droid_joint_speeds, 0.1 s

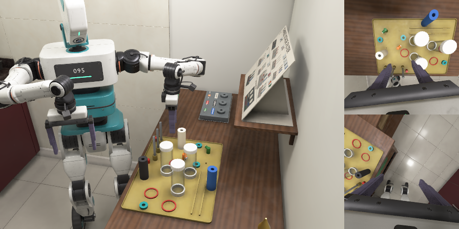R joints 95 7 -75 70 -91 107 -117, 508 -15 252, 0 0 -100, 0 -100 0, 128. L joints 60 78 -42 118 93 -109 113, 361 383 206, 0 0 -100, 97 -25 0, 71. Torso joints 389. Base. Camera 1506 185 985, -84 14 -53, 18 98 -1

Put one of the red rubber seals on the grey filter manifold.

[0.00, 0.01, 0.00, 0.02, 0.00, 0.00, 0.01, 0.00, 0.01, -0.04, 0.01, -0.05, -0.03, -0.02, 0.69, 0.45, 0.000, 0.000, 0.000, 0.00]
